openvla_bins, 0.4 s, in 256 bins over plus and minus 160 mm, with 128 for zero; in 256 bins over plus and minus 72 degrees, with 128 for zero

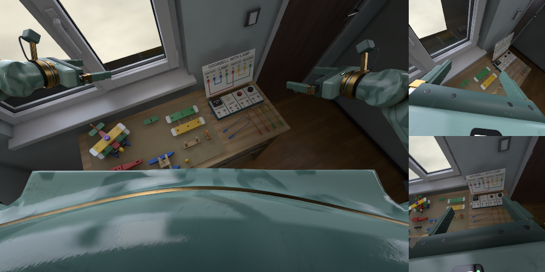R 320 -186 523, -42 -41 81, 86 -46 21, 110. L -366 -221 538, 36 -44 83, 90 39 -18, 110. Base. Camera 1751, 0 -41 -91

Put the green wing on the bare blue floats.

128 128 128 128 128 128 255 128 128 128 128 128 128 255 131 89 108
